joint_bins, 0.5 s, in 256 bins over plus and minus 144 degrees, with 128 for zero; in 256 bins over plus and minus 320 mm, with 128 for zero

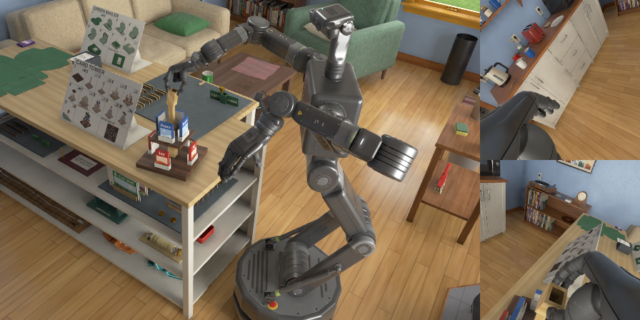R joints 104 39 -96 103 57 -69 98, 572 -122 338, 22 29 -93, 93 -35 11, 27, tips 14 24 124, 24 65 126, 6 67 125, -10 43 56, -22 42 51. L joints 49 120 -21 133 94 -78 59, 276 429 415, 0 0 -100, -86 -51 0, 96, tips 15 12 123, 21 -106 124, 4 -106 125, -13 -107 122, -28 -104 102. Torso joints 355. Base. Camera 266 1403 1183, 1 -80 -60, -100 -7 7

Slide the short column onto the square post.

129 123 128 120 136 124 120 34 128 128 128 128 128 128 128 128 128 128 128 128 128 128 128 128 128 128 128 128 128 128 255 128 128 128 128 128 128 128 128 128 128 128 128 128 128 128 128 128 128 128
